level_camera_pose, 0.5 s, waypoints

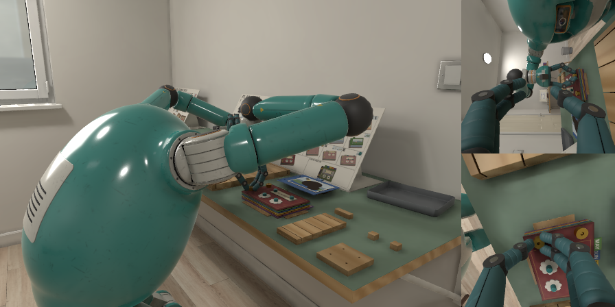R 62 334 965, -1 100 1, 93 0 37, 7, tips 0 -14 146, 12 11 146, -12 10 147. L 16 204 1164, 1 -3 -100, 9 100 -3, 39, tips 0 29 146, 12 -28 146, -12 -28 147. Base. Camera 378, 0 24 97, 100 0 0
R516584491499600501593500537007t500500500i500500500m500500500 L504551541501497400509600497039t500500500i500500500m500500500 B500500500

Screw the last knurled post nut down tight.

R516583491499600501576501434000t500512495i500492497m500492497
